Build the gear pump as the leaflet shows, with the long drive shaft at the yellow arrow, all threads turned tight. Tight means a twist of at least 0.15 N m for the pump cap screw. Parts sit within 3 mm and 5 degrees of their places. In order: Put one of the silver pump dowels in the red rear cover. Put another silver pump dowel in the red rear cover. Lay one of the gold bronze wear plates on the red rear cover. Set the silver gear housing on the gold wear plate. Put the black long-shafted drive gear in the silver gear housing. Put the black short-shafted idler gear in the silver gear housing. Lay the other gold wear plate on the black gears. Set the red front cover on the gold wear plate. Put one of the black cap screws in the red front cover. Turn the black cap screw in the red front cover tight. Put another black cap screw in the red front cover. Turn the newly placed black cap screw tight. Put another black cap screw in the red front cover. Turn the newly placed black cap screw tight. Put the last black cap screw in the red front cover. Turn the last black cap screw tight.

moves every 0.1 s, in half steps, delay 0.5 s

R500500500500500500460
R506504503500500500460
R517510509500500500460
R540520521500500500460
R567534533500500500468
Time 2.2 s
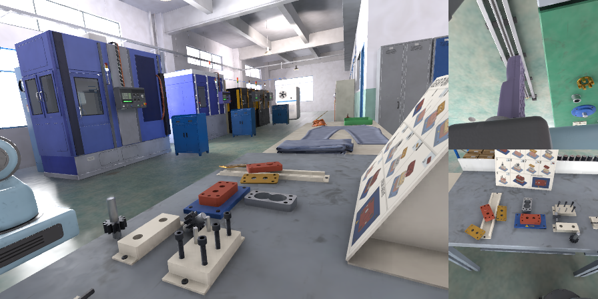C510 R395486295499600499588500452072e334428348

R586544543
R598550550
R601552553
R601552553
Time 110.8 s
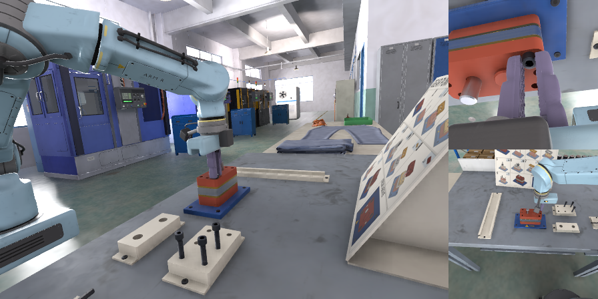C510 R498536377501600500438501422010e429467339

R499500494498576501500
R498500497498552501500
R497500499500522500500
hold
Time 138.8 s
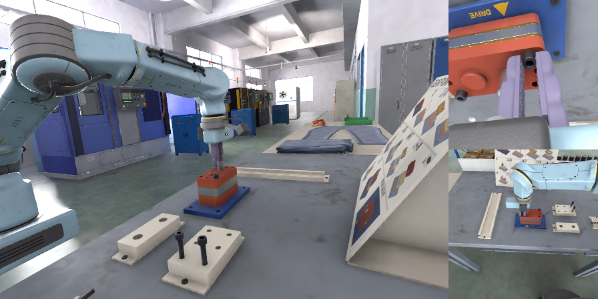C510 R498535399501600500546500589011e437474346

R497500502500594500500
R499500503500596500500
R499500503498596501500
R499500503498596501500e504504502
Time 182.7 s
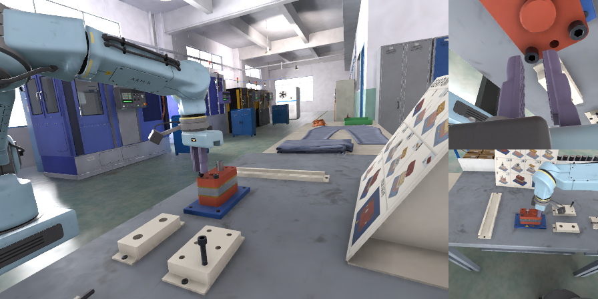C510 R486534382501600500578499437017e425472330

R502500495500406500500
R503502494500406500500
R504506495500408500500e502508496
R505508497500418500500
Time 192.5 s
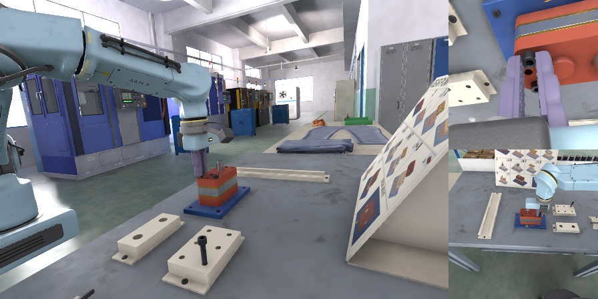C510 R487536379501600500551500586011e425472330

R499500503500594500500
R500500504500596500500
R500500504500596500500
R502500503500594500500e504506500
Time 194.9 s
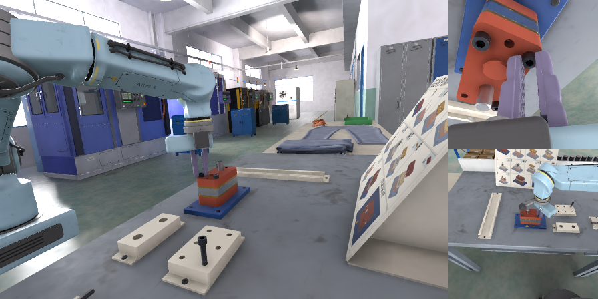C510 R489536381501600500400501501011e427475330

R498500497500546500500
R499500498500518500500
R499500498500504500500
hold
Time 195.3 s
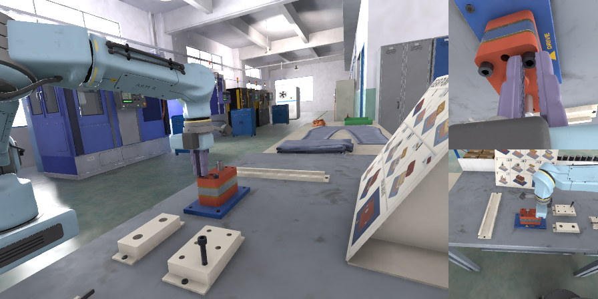C510 R489536380500600500427501568011e427476329

R499500498500500500510
R499500498500500500506
hold
hold
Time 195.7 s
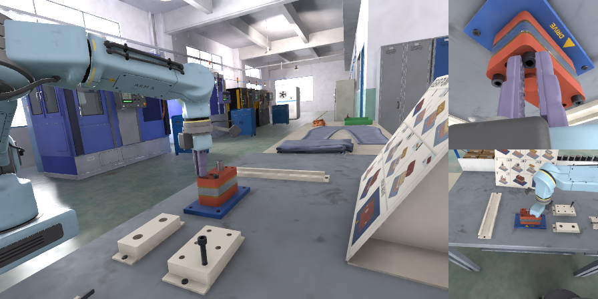C510 R489536379501600500449501586011e427476329

R500500500500498500500
R502500499500480500500
R505498497500454500500e503502501
R507494501500430500500
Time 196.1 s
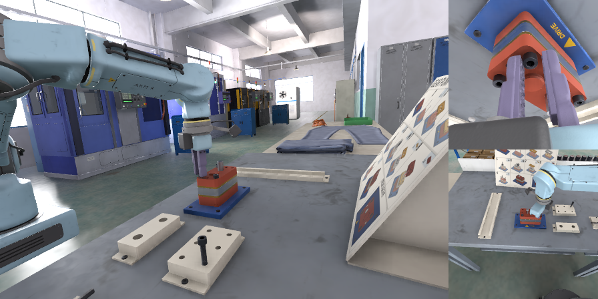C510 R489536379501600500449500586018e426476329

R506494503500414500500
R504494507500406500500
R501496506500404500500e503498505
R499498507500402500500
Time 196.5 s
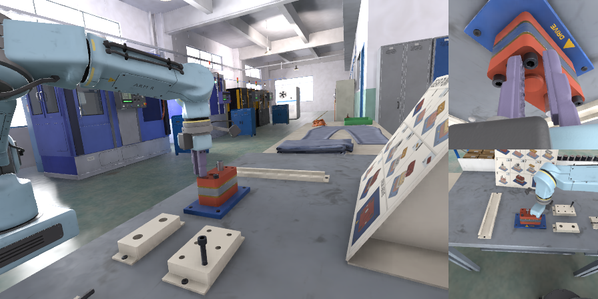C510 R489536379501600500440501580017e427476329

R499498507500402500500
R498498508500400500500
R497500506500400500500e501500502
R496502505500402500500
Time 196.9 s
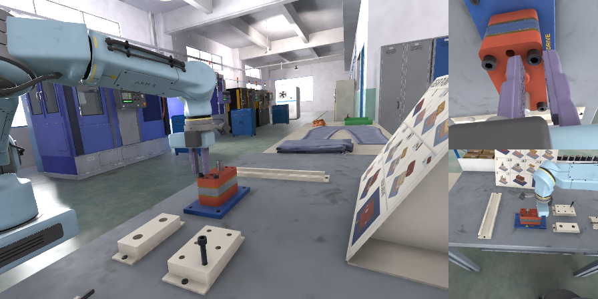C510 R490535380501600500402501518017e427475330

R496502505500402500500
R495498503499402498500
R495500503500400500500e497498499
R494500501500400500500
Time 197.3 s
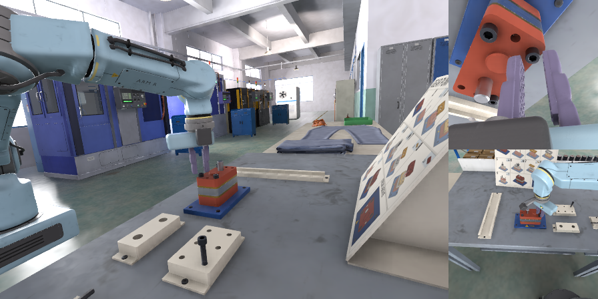C510 R490534381501600500411501454017e427474331

R494500501500402500500
R492500498500400500500e495498496
R492500498500400500500
R494500497500402500500
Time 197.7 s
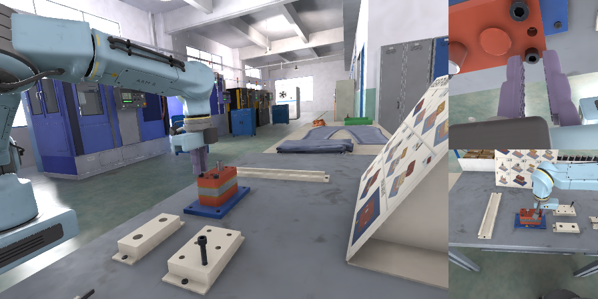C510 R489534382501600500466500406017e427473331

R495500496499402498500
R496500493499402498500e496502493
R496498493500402500500
R499500494500402500500
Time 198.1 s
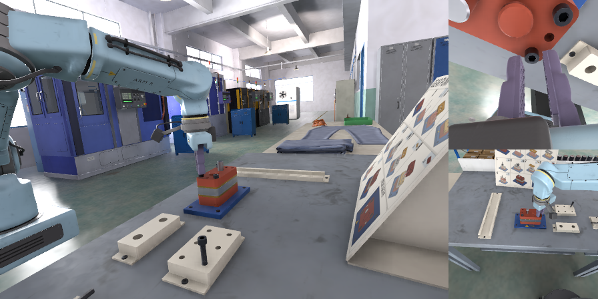C510 R487535382500600500540500408017e426473331

R501500493500406500500
R501500493500406500500
R501500493500406500500e497504495
R503504494500404500500
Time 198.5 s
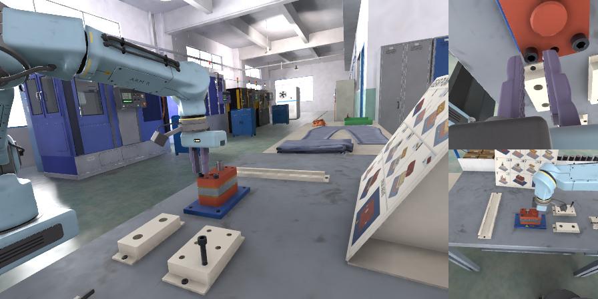C510 R486535381501600499592499460017e425472330

R504506495500406500500
R505506497500418500500
R503506498500434500500
R504504500500462500500
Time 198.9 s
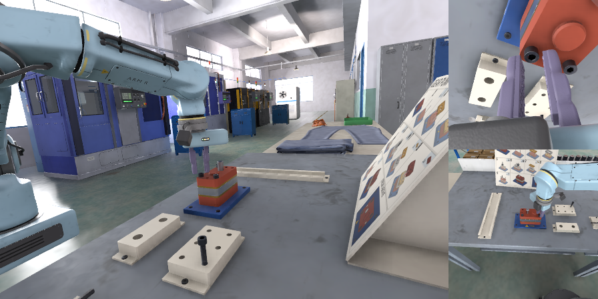C510 R486535380501600499595500530017e424472330

R502502503
hold
R500500500
hold
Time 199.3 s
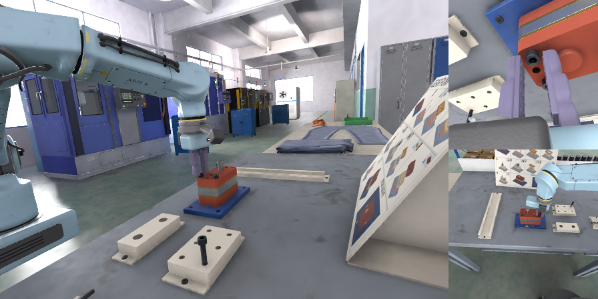C510 R487536379501600499558500582017e424472330

hold
R500500500500500500483
hold
hold
hold
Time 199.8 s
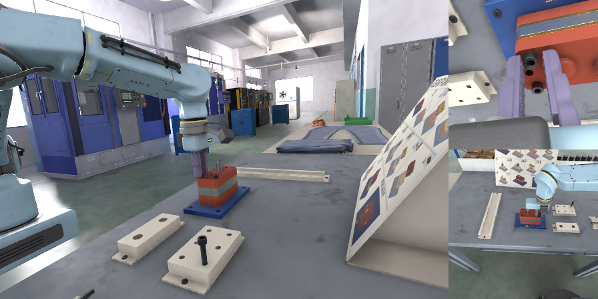C510 R487536379501600499549500587017e425472330

hold
hold
R499500498500514500500
R498500501500538500500e502508495
R498500501500562500500
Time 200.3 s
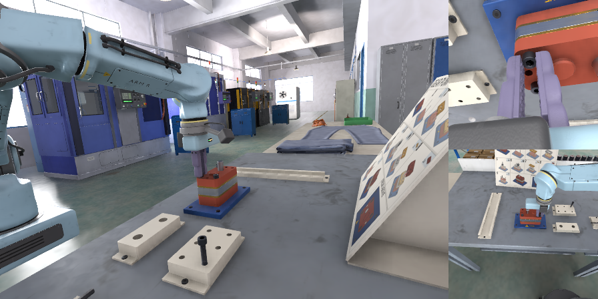C510 R487536379501600499548500588011e425472330

R497500502500582500500
R498500504500594500500
R498500504500596500500
R500500504500598500500e502504499
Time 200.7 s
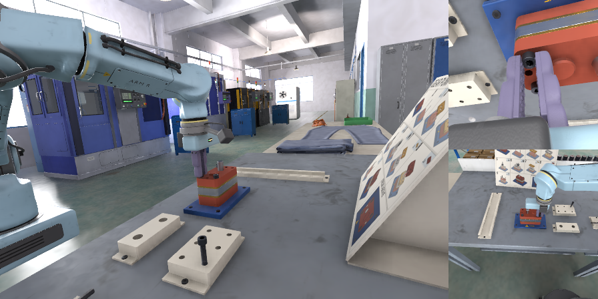C510 R487536379501600499555500583011e425473330

R500500504500596500500
R502500503500598500500
R502500503500596500500
R502500503500596500500e504506500
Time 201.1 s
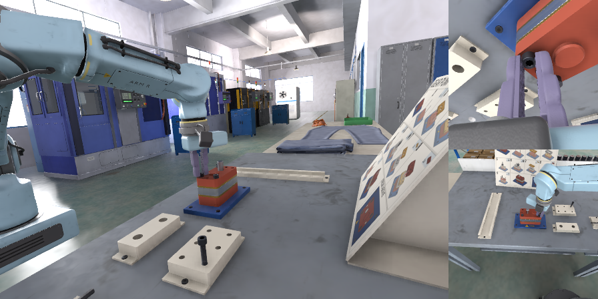C510 R487536380501600499597500526011e425473330

R504500502500596500500
R504500502500596500500
R505500502500598500500
R505500502500598500500e504506502
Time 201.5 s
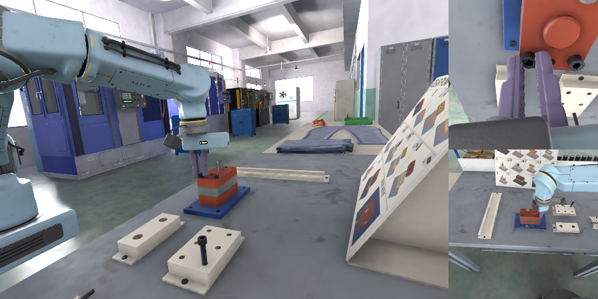C510 R487536381500600500593499463011e426473330

R506500499500596500500
R505500497500598500500
R504500495500600500500e503506498
R503500494500598500500
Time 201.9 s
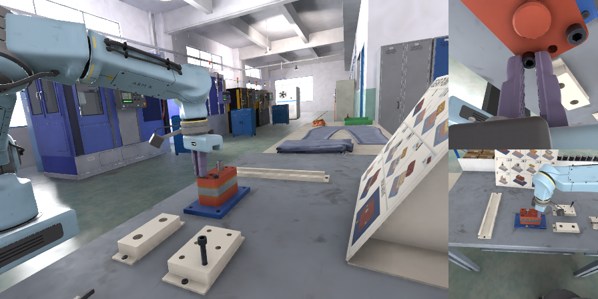C510 R487536382501600500544500410011e426474330

R502500492500596500500
R501500493498598501500e500506496
R499500494498598501500
R499500494500584500500
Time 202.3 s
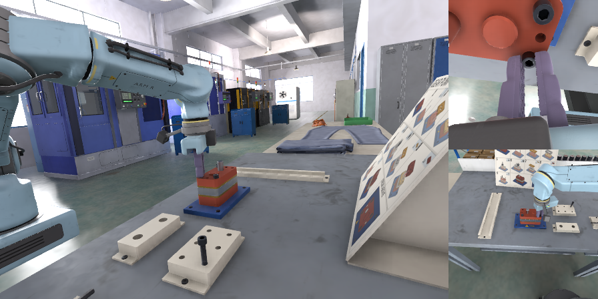C510 R488536382501600500471500404010e427475330

R497500495501566502500
R497500495501540502500
R495500496498516501500
hold
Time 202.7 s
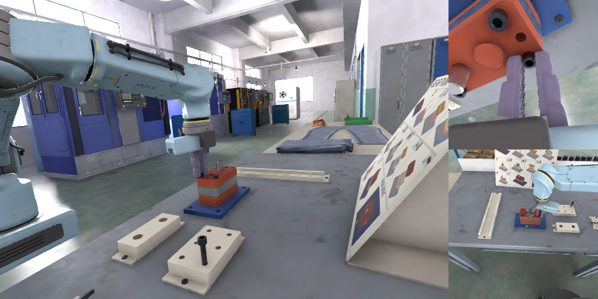C510 R489536381501600500414501448010e427476330

hold
R495500496499514503500
R495500496499526503500
R495500496500520500500
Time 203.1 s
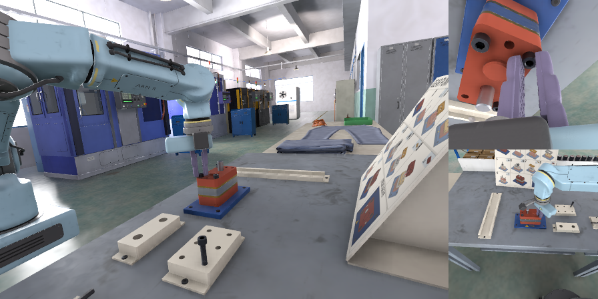C510 R489536381501600500401501486011e427476329

R495500498
R495500498499502503500
hold
hold
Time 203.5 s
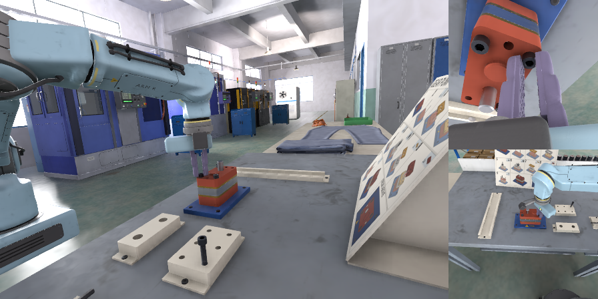C510 R489536381501600500400501494011e427476330

R497500499501500502510
R499500498501500502506
R502500499
R504500500
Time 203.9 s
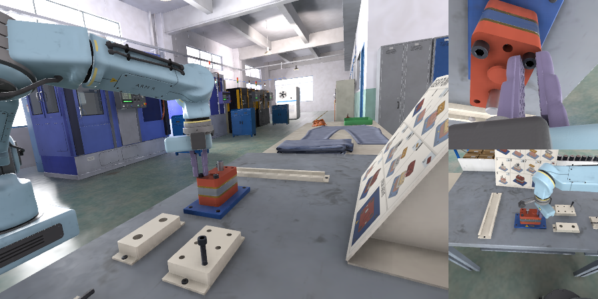C510 R489536380501600500400501500011e427476330

hold
hold
hold
R500496500
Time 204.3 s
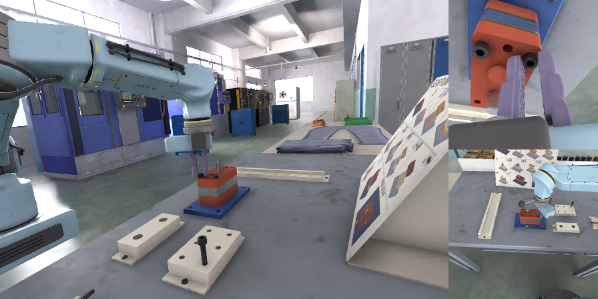C510 R489536380501600500400501500017e427476330

R500490500
R500480496500496500500
R501472490500490500503
R501472474500474500500e486488492
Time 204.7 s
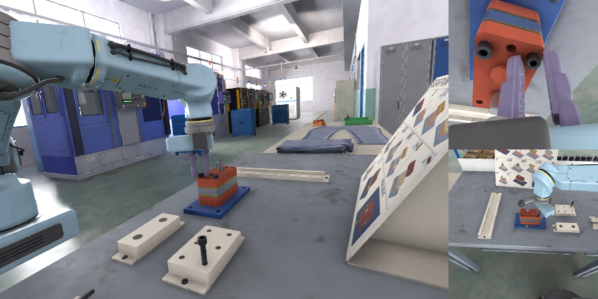C510 R490536380501600500400501500017e428476330

R501478458500456500500e479492484
R500492440500440500500e475496477
R501500428499428498500e473498472
R502504423499424498500e473500472
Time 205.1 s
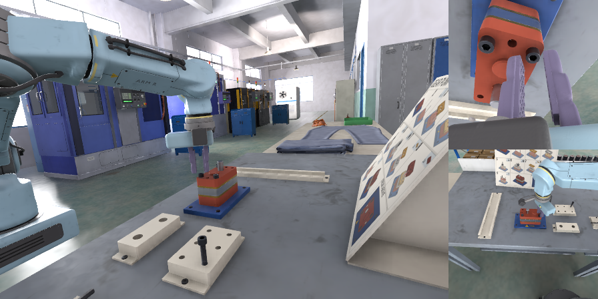C510 R490532379500600500400500496018e426474330

R501506426500424500500e476502474
R502506427498424501500e478504478
R502506423498424501500
R500506424500424500500
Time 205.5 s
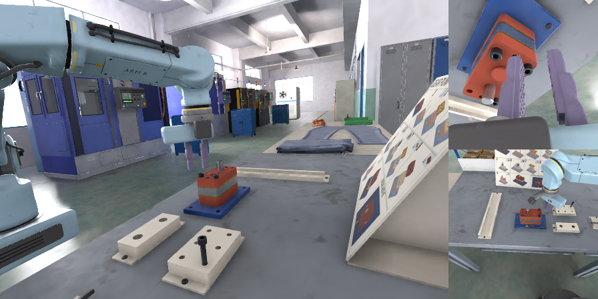C510 R490530367501600500411501455020e421473325

R501504426500424500500
R502506427500424500500
R502508427500424500500
R501512428499424498500
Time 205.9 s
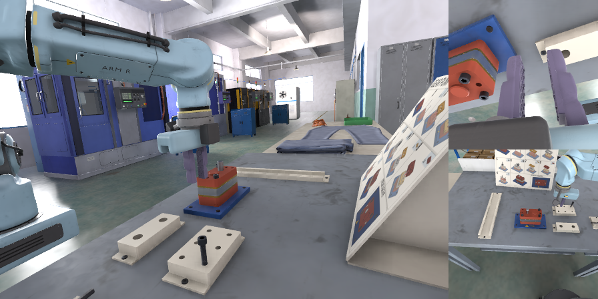C510 R490531351500600500449500414020e416474320

R500516436499430498500
R502522446500440500500e493522483
R501526461500454500500e498524485
R500522479500474500500
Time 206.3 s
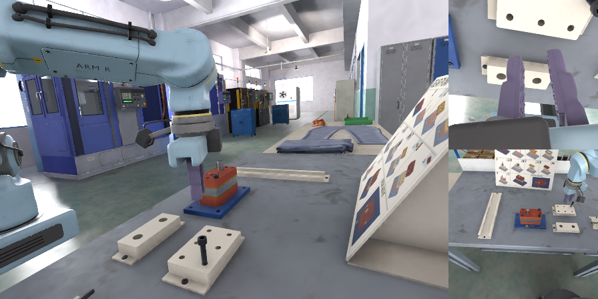C510 R491532332500600500512500401020e412475317

R499514494499490498500
hold
R500502500500500500500
hold
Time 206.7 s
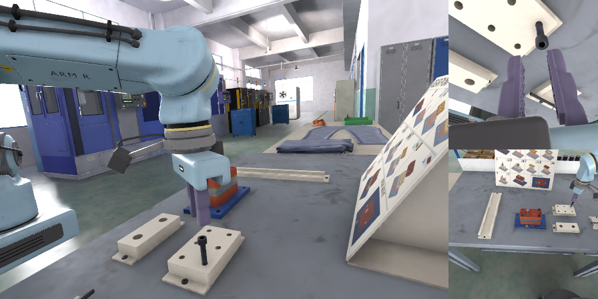C510 R491537322500600500550500413020e411479313

hold
R501504502
R501508502
R503514501
